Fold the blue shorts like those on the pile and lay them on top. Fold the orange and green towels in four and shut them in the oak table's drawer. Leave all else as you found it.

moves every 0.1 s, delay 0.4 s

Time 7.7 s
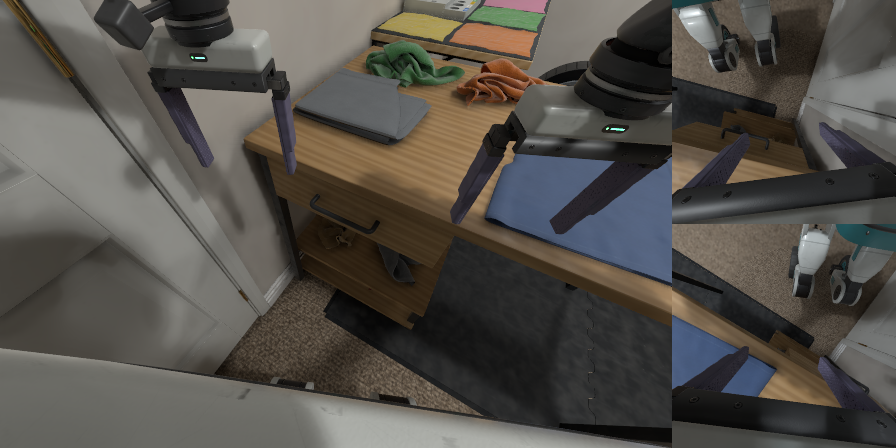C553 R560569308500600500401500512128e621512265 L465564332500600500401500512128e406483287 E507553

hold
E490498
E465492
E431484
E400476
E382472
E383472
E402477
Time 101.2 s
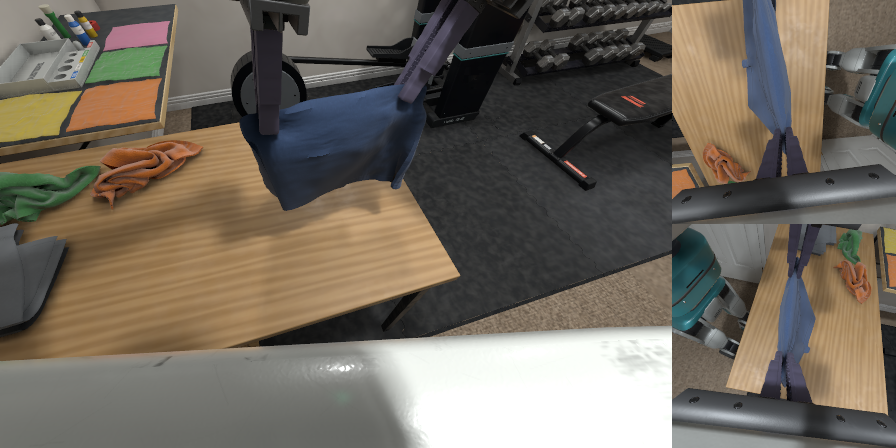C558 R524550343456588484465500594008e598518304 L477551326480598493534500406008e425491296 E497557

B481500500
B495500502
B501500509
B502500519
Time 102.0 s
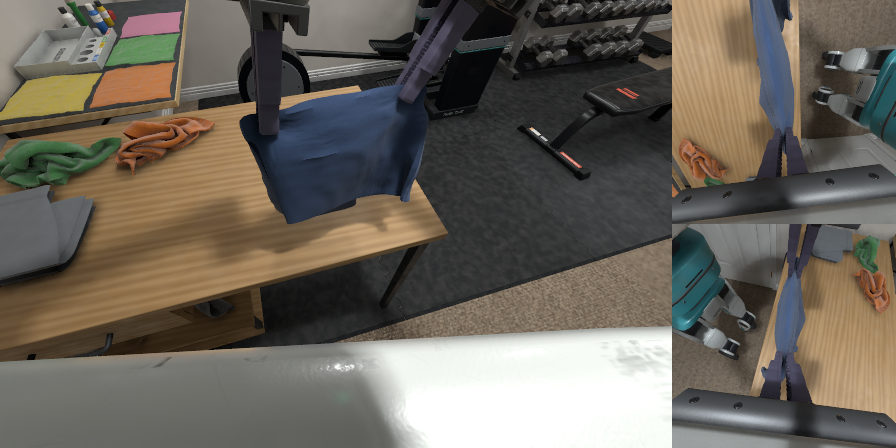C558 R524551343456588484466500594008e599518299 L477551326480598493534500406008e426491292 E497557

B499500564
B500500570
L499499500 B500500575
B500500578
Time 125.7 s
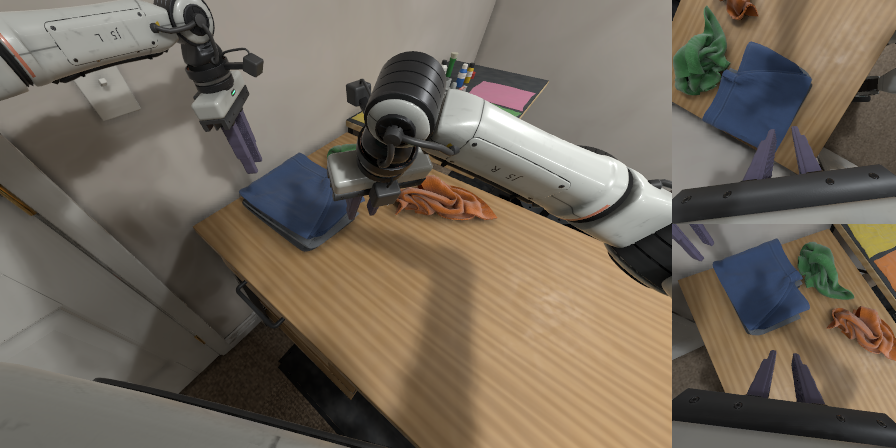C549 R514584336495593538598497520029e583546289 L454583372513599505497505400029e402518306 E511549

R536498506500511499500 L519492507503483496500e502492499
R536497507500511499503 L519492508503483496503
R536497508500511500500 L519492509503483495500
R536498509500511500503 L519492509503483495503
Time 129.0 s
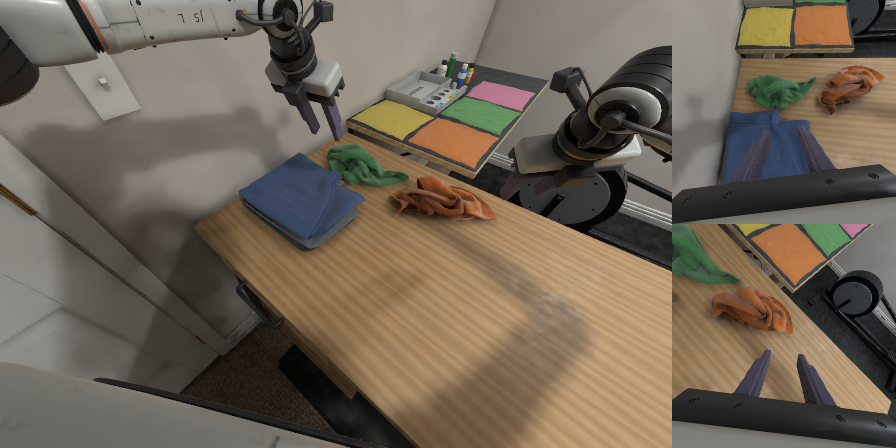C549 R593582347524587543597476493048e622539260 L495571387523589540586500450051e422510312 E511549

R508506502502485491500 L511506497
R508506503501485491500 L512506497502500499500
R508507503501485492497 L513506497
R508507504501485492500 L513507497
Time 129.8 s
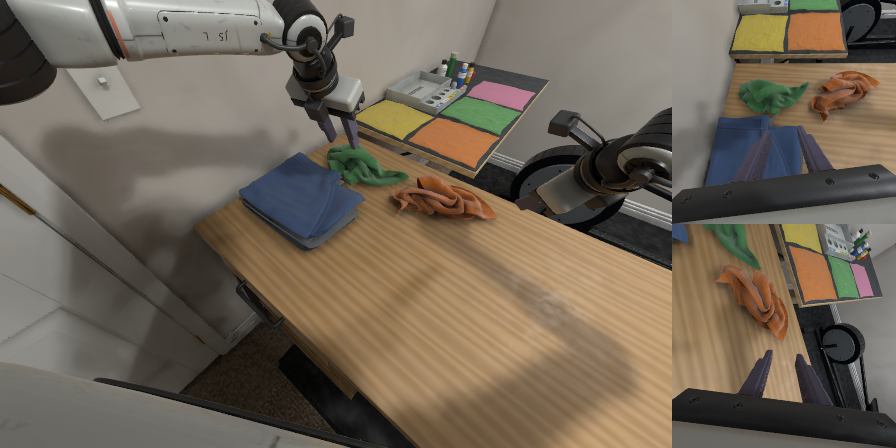C549 R601586348523578558581452534042e629540248 L505575384525586544587500450048e426509313 E511549

R507510507501485491497 L515509497502500499500
R505510507502485491500 L515510497
R505510506502485492500 L516511496501500499500
R506511506501485492496 L516511497
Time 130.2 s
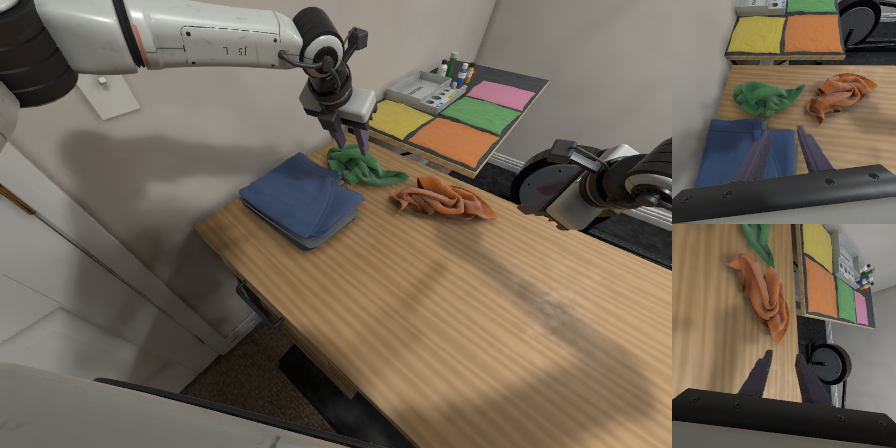C549 R605590351517574565561440552042e631541242 L512579383525585545587500451048e432511314 E511549

R505512507501485492496 L516511497502500499500
R505512508502485491500e501498497 L516511497
R505513507502484491500 L517512496
R505512507501484492500 L517512497501499499500
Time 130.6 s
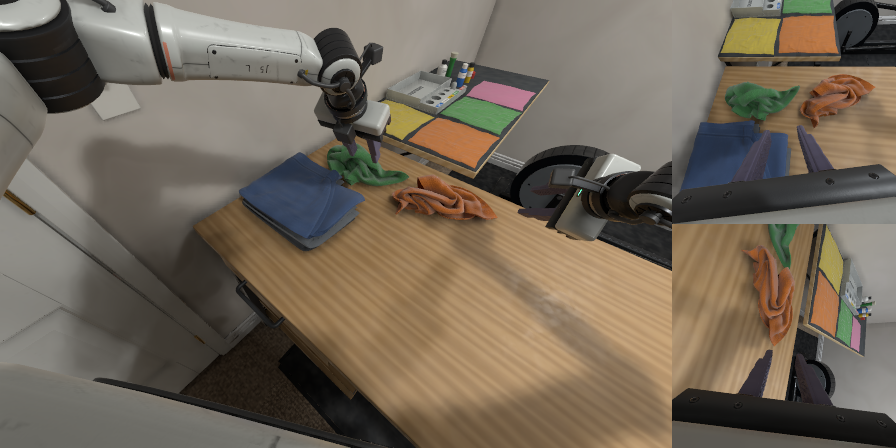C549 R607594353511571570540432562038e632542239 L519584381527584547587500451048e437513315 E511549

R505515507501485492500 L517515497502499499500
R504519510501489493500 L519521496
R504526512501493496500 L522529496
R502531515500496498500 L523538497
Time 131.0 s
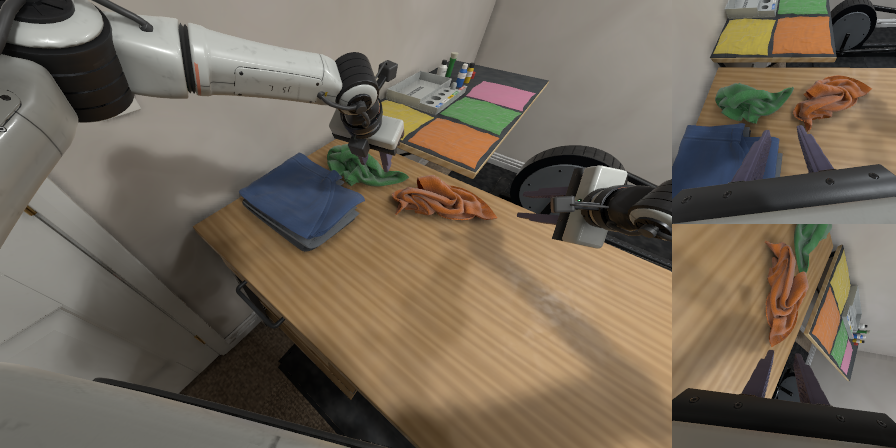C549 R609599356505568573518427566037e633542238 L525588380527583548588500452048e441514315 E511549

R500533516 L521543497
R498530515 L518539497
R499525512 L515532498e520519496
R500518509 L511523499
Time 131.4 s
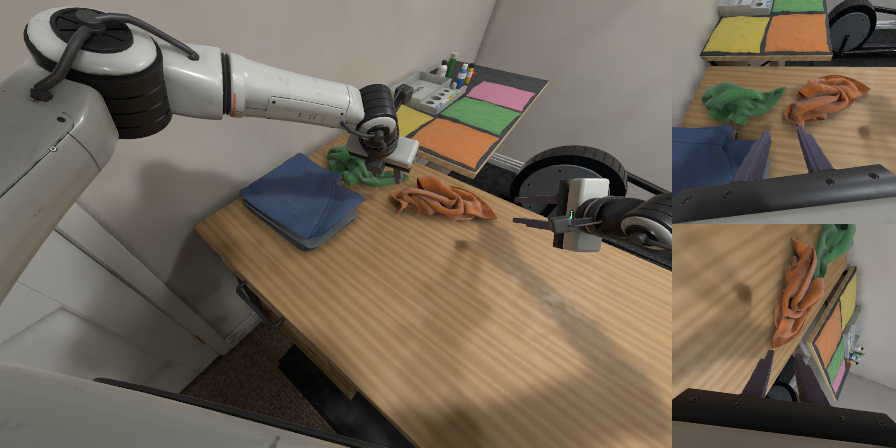C549 R611608361498567574499426567037e631545240 L533598379527582550588500452048e449520316 E511549

R500512506 L508515499
R500505503 L503508499
hold
R500500500
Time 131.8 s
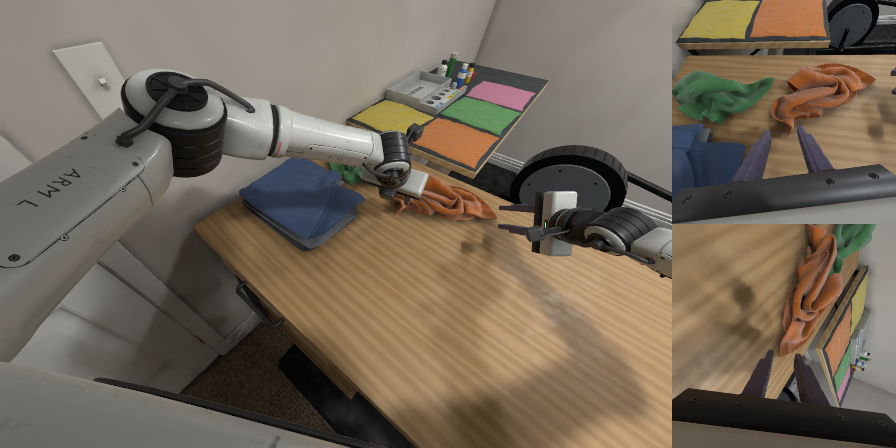C549 R611621367498567574498426567037e627550248 L542614377527582550588500452048e460531315 E511549

hold
hold
hold
R500502501499497500500 L501502501
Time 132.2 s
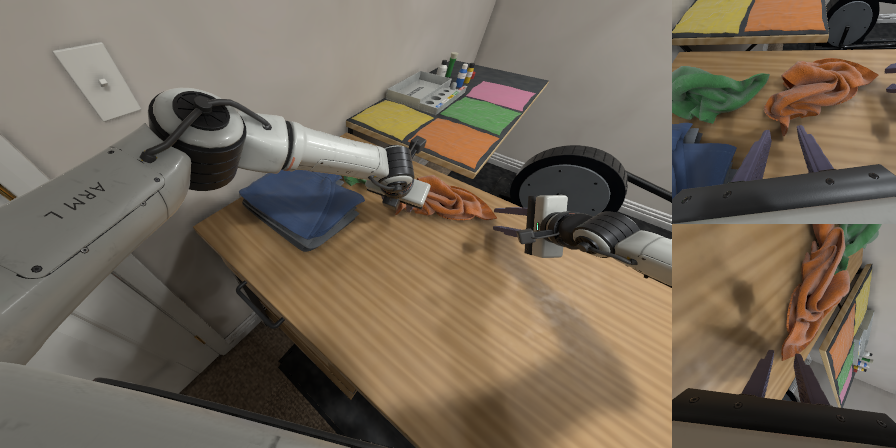C549 R611624369498567574498426567037e626552250 L544619377527582550588500452048e462534314 E511549

R502503503499493500500 L502505502
R505502505498490500500 L502509503
R507503506497488499500 L502511503
R507503507498486499500 L503512504
R505504507497485499500 L503512504
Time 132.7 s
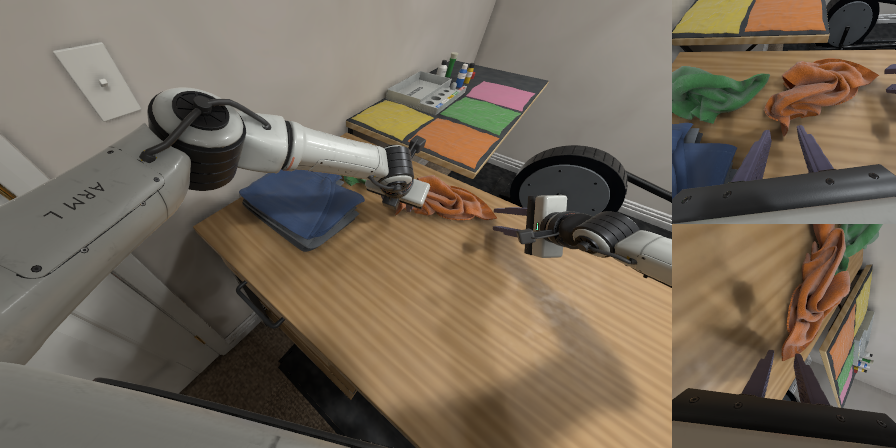C549 R611625369496568573496427568037e626551251 L544619378527582550588500452048e463535314 E511549

R505503506498487500500 L502511504
R502502505499489500500 L502508503
R501502503 L502505502
R499500504500498499500 L501502502
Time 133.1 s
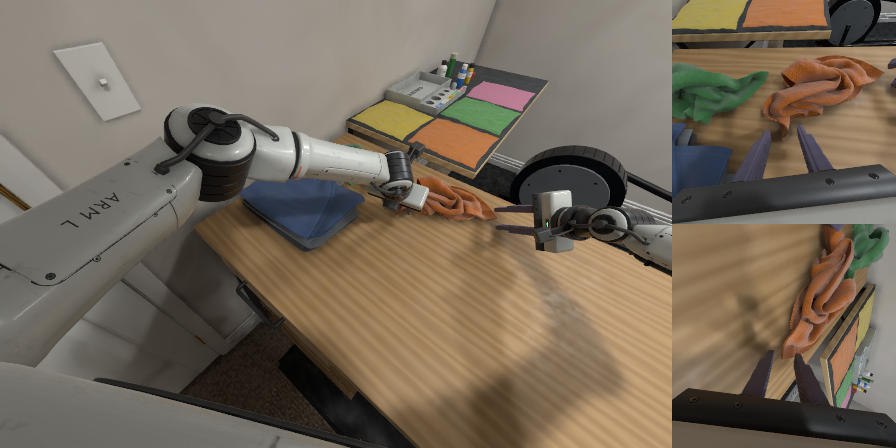C549 R614626372483571569483429568037e622553256 L545624379527582550588500452048e466539313 E511549

R498500505 L501502501
R497500507500500500500 L501503501
R498500508 L501504502
R497500508 L501503502
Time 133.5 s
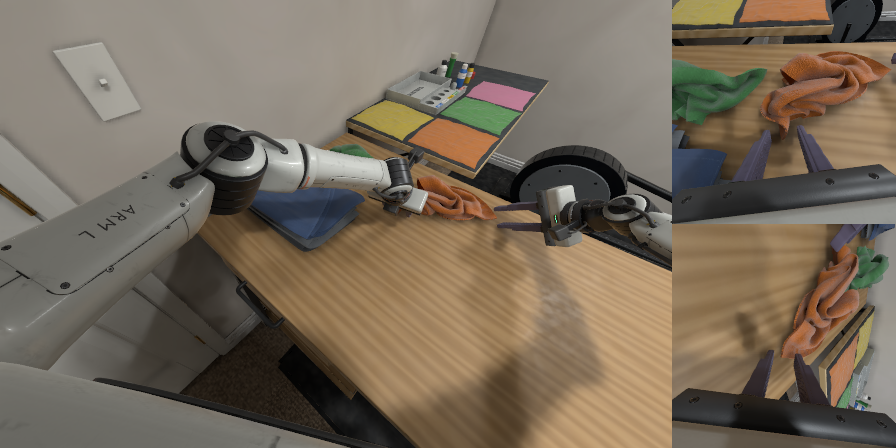C549 R615627373475572565474430567037e619556259 L545627380527582550588500452048e467542312 E511549

R497500508 L501503502
R497501508 L501503502
R497501508 L501504502
R497501508 L501503503
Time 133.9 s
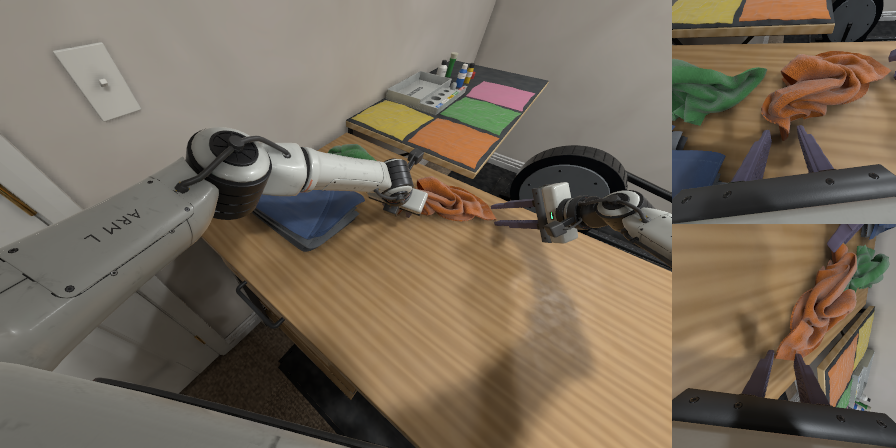C549 R614627376474572565474430567037e617557262 L546628381527582550588500452048e468543311 E511549

R498500507 L501502502
R498500505 L501502501
R499500503
hold
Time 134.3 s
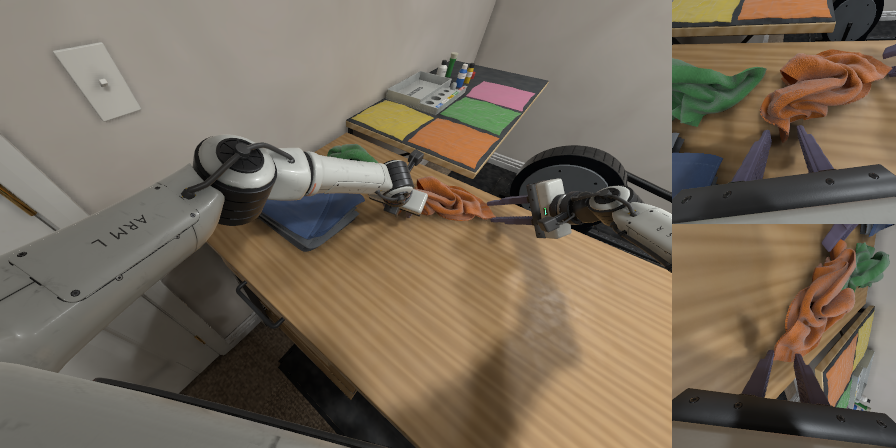C549 R612627380474572565474430567037e613557266 L546630382527582550588500452048e470545311 E511549

hold
R500501500500500500495 L500500501500500500491
R500501501500500500489 L500500501500500500485
R499502501
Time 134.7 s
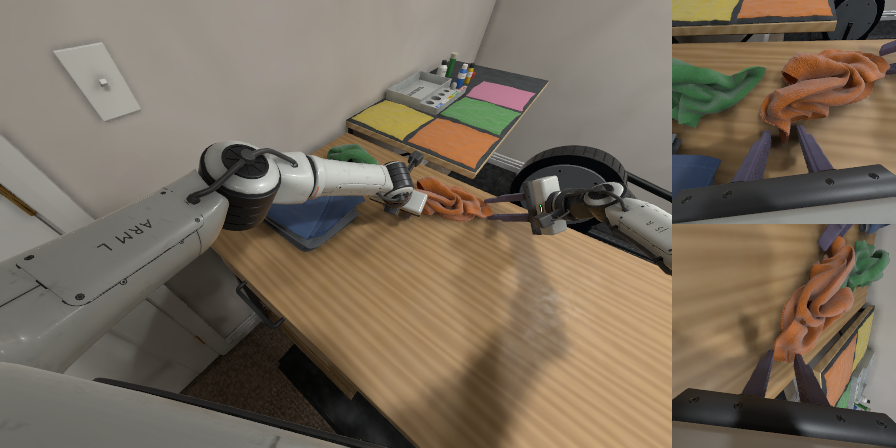C549 R611627382474572565474430567037e611557268 L547631382527582550588500452048e471546310 E511549

R499502502500500500484 L500500500500500500479
R499503502
R500501501500500500493 L500500500500500500494
R500501501
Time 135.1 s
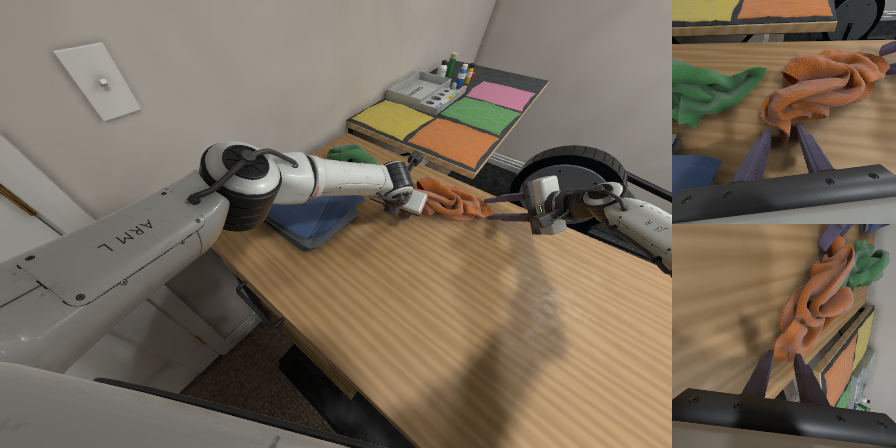C549 R611627382475572565474430567037e610558269 L547631383527582550588500452036e471546310 E511549

R499501501500500500495 L500500500500500500490
R499502501 L500500500500500500490
R500502501500500500497 L500500500500500500497
hold
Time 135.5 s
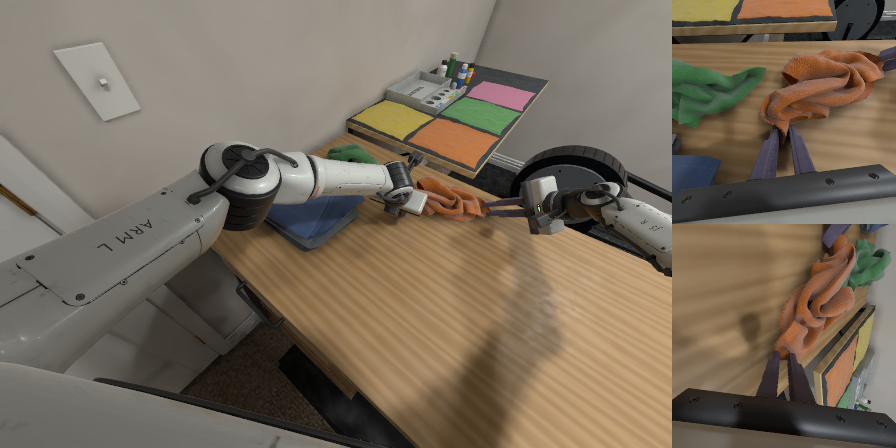C549 R611628383475572565474431567014e609558270 L547631382527582550588500452020e471546310 E511549

R500501501 L500500500500500500495
R499502501
R499502501
R500501501
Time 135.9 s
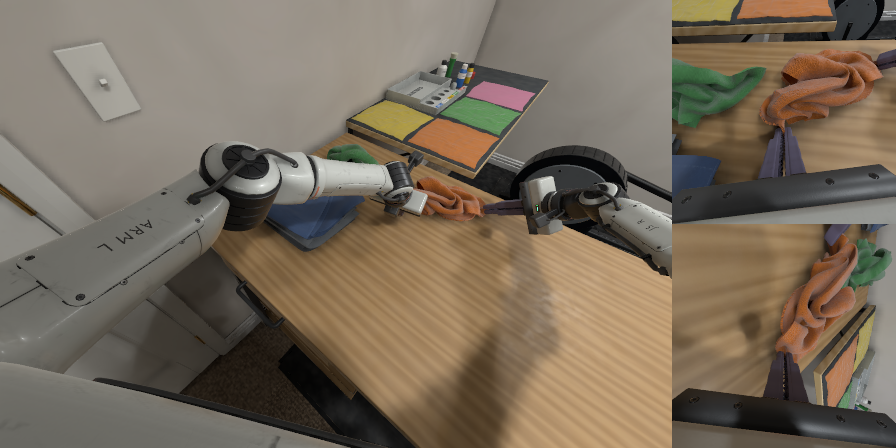C549 R611629383474572565474430567003e608558270 L547631382527582550588500452005e471546310 E511549

hold
hold
hold
hold
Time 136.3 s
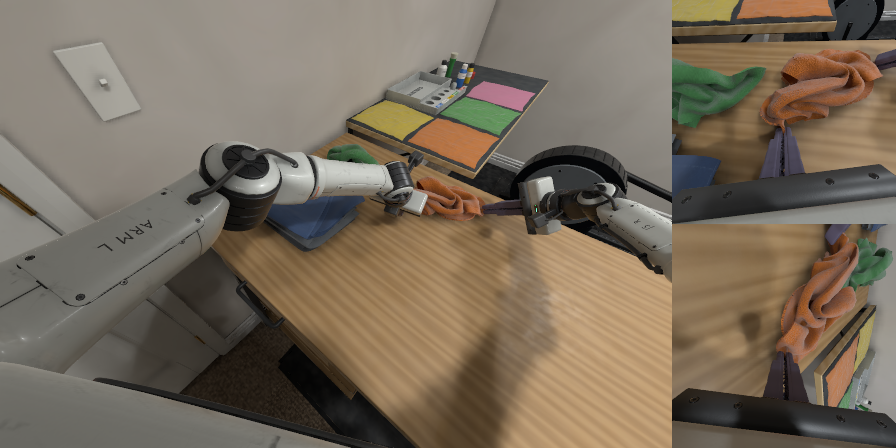C549 R611629384474572565474430567003e607559271 L547631382527582550588500452003e471546310 E511549

R500494499 L500494499500502500500
R501488496500502500500 L499487498500503500500
R502481493500503500500 L499479497500505500500
R502475490500504500500 L499474496500507500500
R503470488500505500500 L499469495500508500500
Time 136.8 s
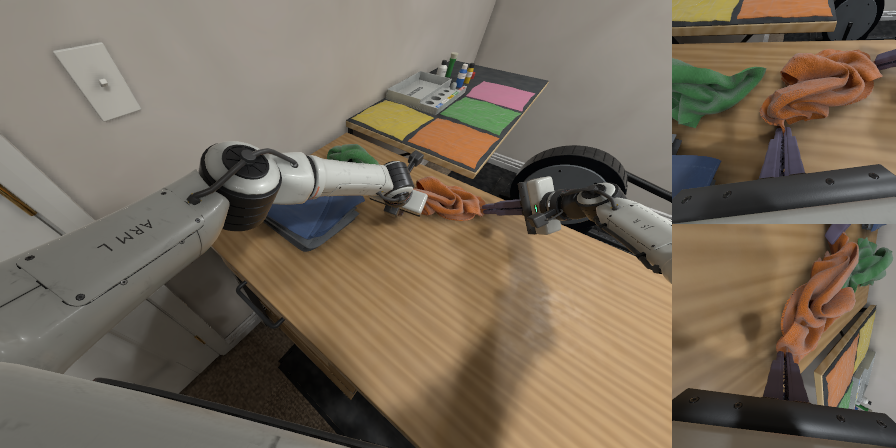C549 R611629384474572565474430567003e607559271 L547630382527582550588500452003e471546310 E511549

R503469486500505500500 L499467494500509500500
R503468485500505500500 L500467494500509500500
R504469484500505501500 L499468494500510501500
R505469483500506502500 L499469495503512504500
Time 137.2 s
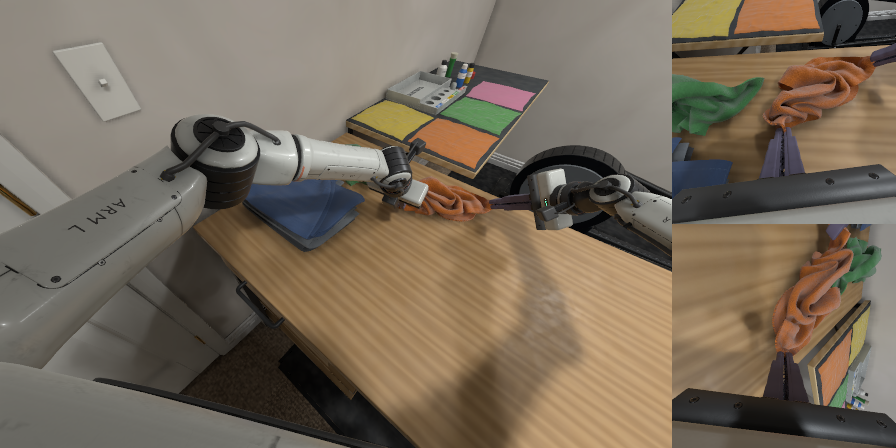C549 R611620380478572566477431568003e615554265 L546621381532582548583500445003e465540313 E511549

R505470482500507502500 L499469495505514506500
R505471481500507502500 L500470495506514507500
R506472481500507503500 L499471496506514507500
R507472480500507503500 L500473495506514508500
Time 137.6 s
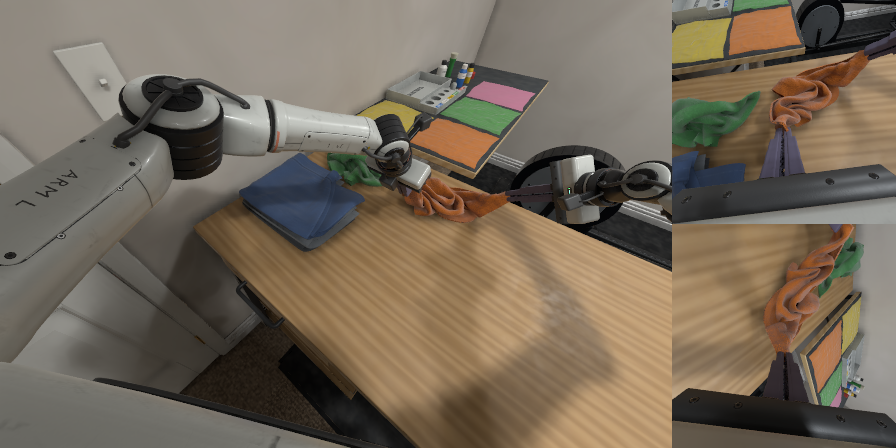C549 R614605373484572568484430570003e626542253 L546605378537582544573503432003e456529316 E511549

R507472479500507502500 L500473495506514508500
R507473479500507502500 L500473495506514507500e497482497
R507473479500507503500 L499473495506514507500
R508473479500507503500 L499473496507513507500
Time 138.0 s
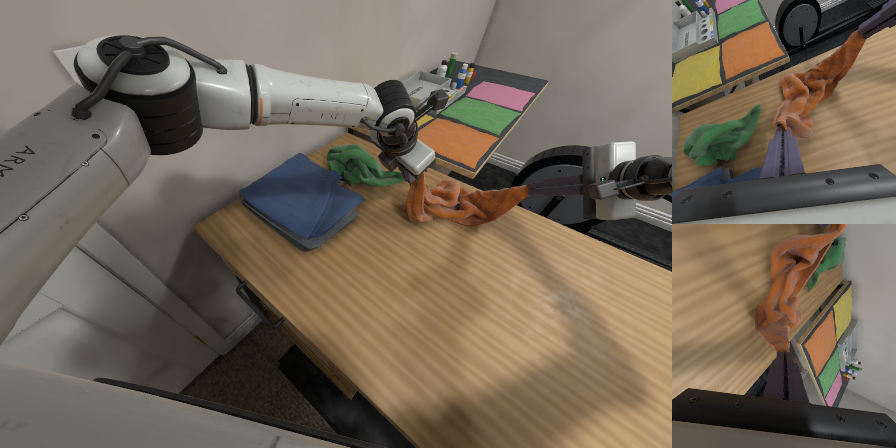C549 R616592364489571570494430571003e631536243 L546592376537582543556517419003e454521315 E511549

R508473478500507502500 L500473496507513507500
R507473478500507502500 L501473495506514508500
R507472479500507502500 L500473496506514508500
R506472480501506502500 L499472497508510509500
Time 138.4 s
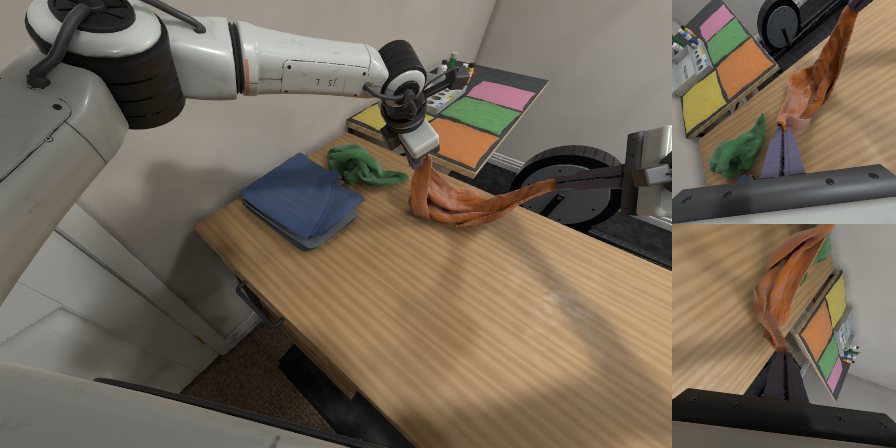C549 R619582356494570571503429571003e634533235 L545581374537582543538529412003e453515314 E511549

R506472480502506501500 L498472498511507510500
R506472480502506501500 L499472498512506511500
R506471480502505501500 L499471499512505511500
R506471480503505501500 L499471499512505511500
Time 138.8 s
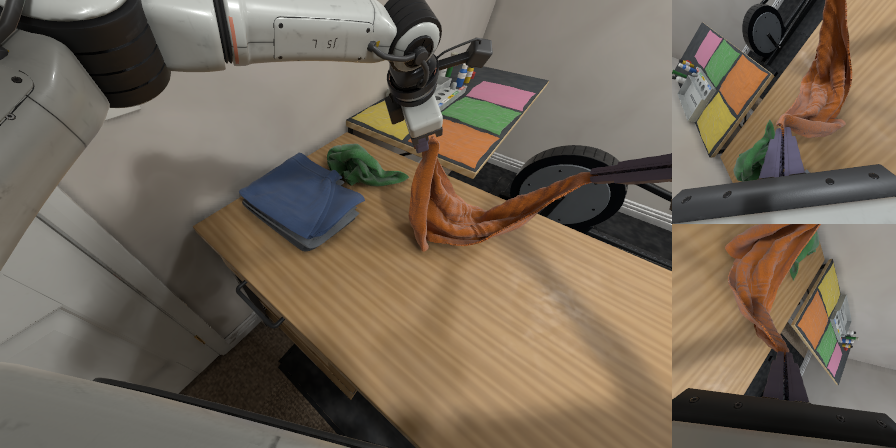C549 R623568345500570572514429569003e636531223 L545568372536582545514543411003e452508312 E511549

R506471480503506501500 L498471498512505511500
R505471480502506501500 L498471498512505511500
R505471481502506502500 L498471499512505511500
R506471481502506502500 L499471499512506511500
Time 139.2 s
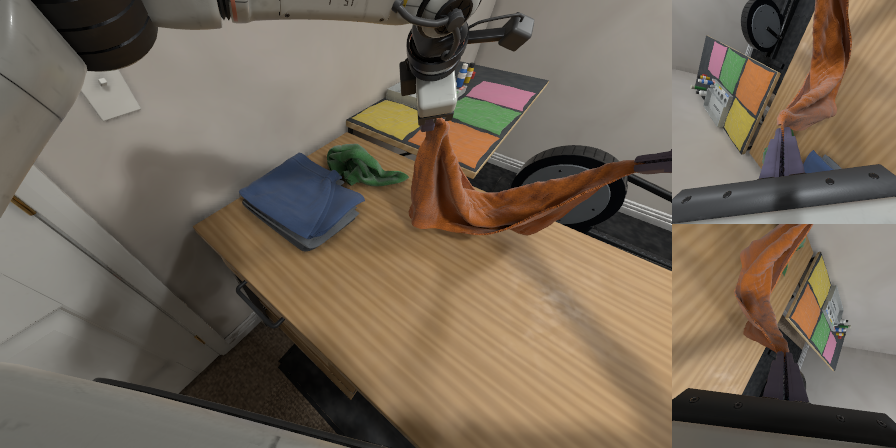C549 R625555337505567574521427565003e636530215 L545555372527578557499559419003e456499308 E511549

R505472481502505501500 L499472499512506511500
R504476483502504501500 L500475499510505509500
R504480486502504500500 L500479499508503507500
R503485490501503500500 L500484500506502506500
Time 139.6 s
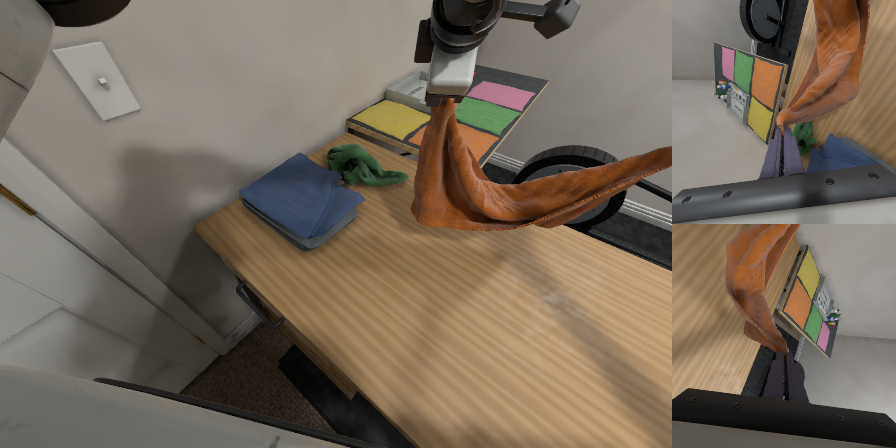C549 R627544329510565576527425560003e636530211 L544544371520572567484570430003e459493304 E511549

R502490493501502500500 L500490500505502504500
R501495497
hold
hold
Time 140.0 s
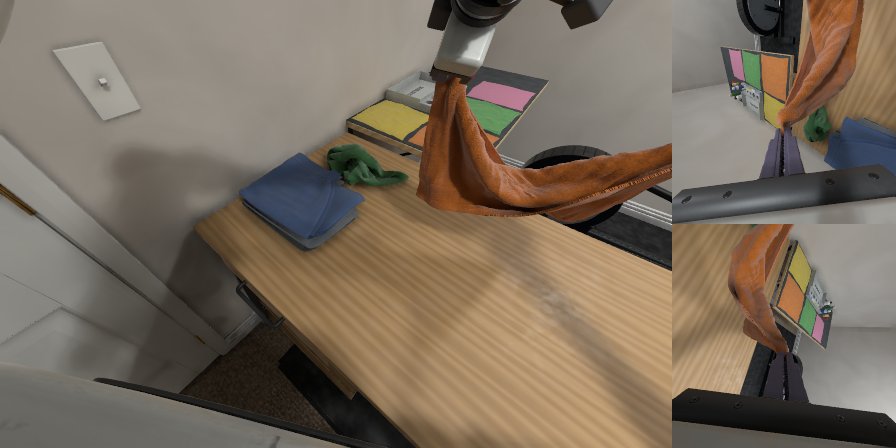C549 R629534322514562577532424556003e635530207 L544534371516564575470576442003e461488300 E511549

hold
L500499500
E486495
E458487
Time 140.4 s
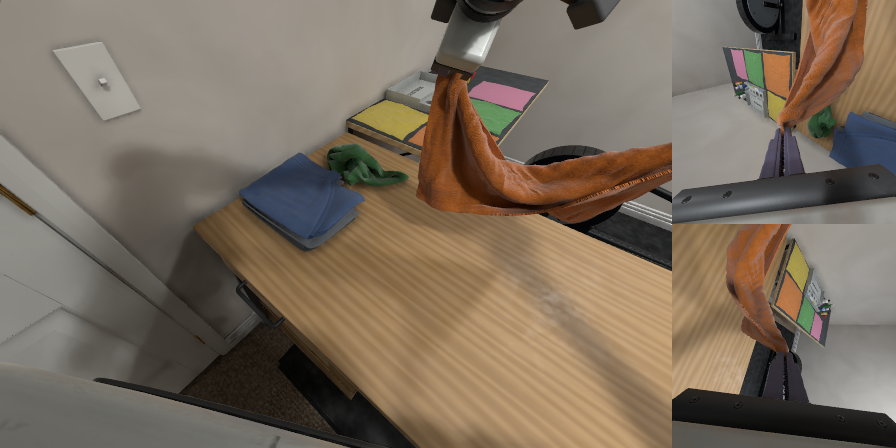C549 R629532321515562577532423555003e635530207 L544532371515562577468577445003e461487299 E511549

E424476
E398468
E387465
E397468
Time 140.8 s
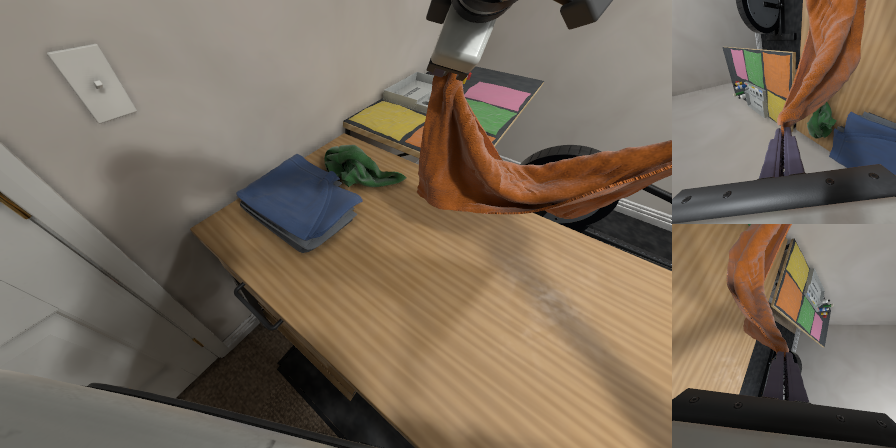C549 R627532324513562577531423556003e636530210 L540532372513562577469577444003e459487297 E510548

E425477
hold
hold
hold
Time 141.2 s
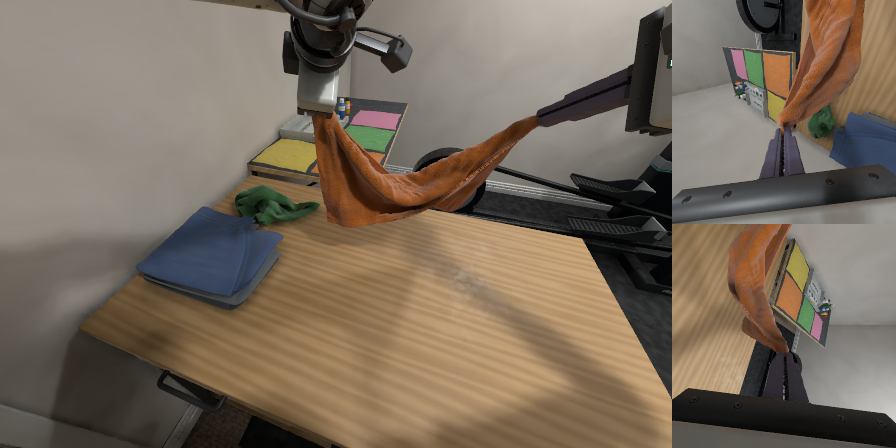C540 R571535370476562575502423564003e631533273 L472535372476562575499577436003e434490270 E483540

hold
hold
hold
hold
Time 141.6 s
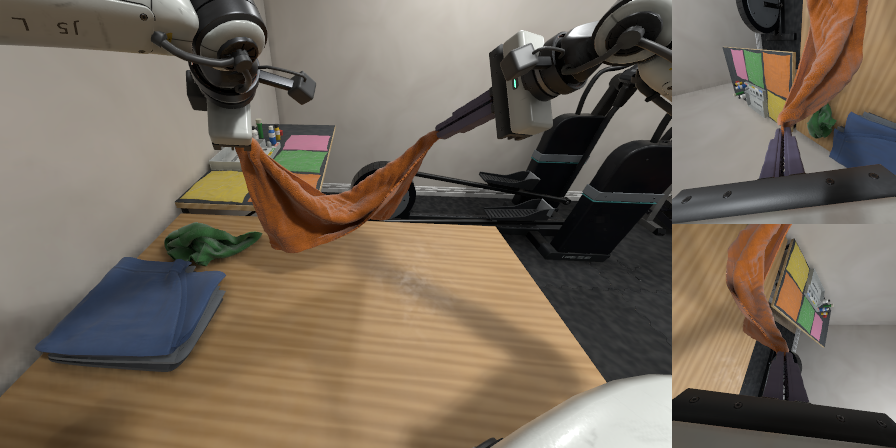C538 R550536378466562571492423564003e624533291 L452536366466562571508577436003e430490259 E474537

hold
hold
hold
hold
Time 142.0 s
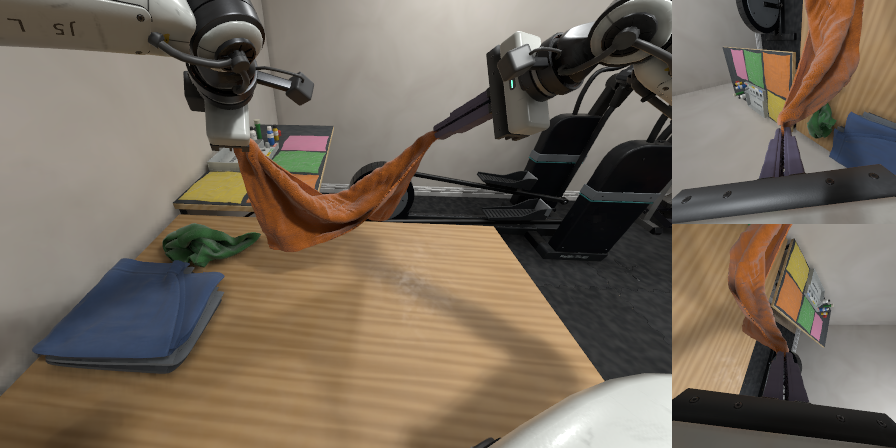C538 R550536378466562571492423564003e624533291 L452536366466562571508577436003e430490259 E474537

hold
hold
hold
hold
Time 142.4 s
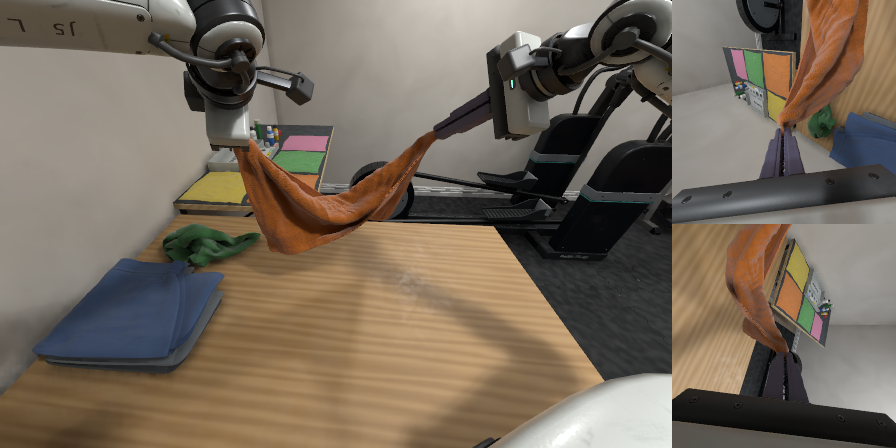C538 R550536378466562571492423564003e624533291 L452536366466562571508577436003e430490259 E474537

hold
hold
hold
hold
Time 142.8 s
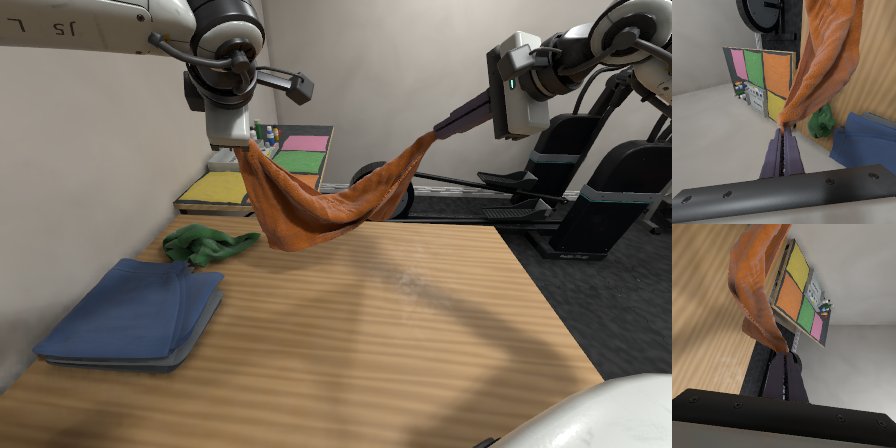C538 R550536378466562571492423564003e624533291 L452536366466562571508577436003e430490259 E474537

hold
hold
hold
hold
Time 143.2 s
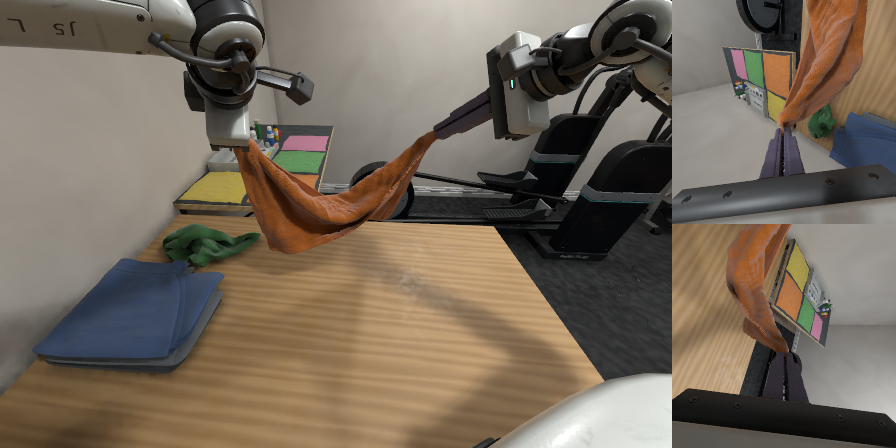C538 R550536378466562571492423564003e624533291 L452536366466562571508577436003e430490259 E474537

hold
hold
hold
hold
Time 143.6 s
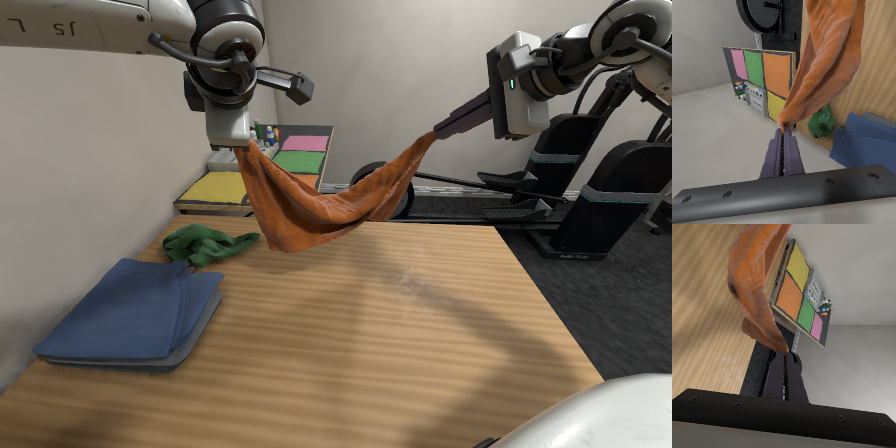C538 R550536378466562571492423564003e624533291 L452536366466562571508577436003e430490259 E474537

hold
hold
hold
hold
